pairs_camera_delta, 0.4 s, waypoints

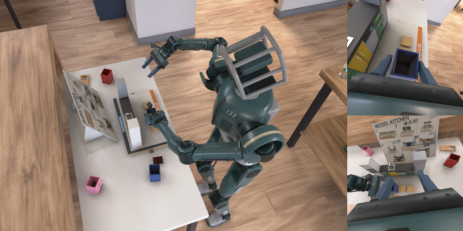R -144 -243 1563, -70 65 29, -46 -72 52, 68. L -127 -10 1668, -25 -20 95, 95 -24 20, 68. Base. Camera 1411, 2 -60 -80

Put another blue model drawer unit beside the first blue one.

L: position x=+16 y=+0 z=-64 rotation rx=-0.2 ry=+0.3 rz=+0.0 | base forward=+0 left=+0 turn_left=+0.0
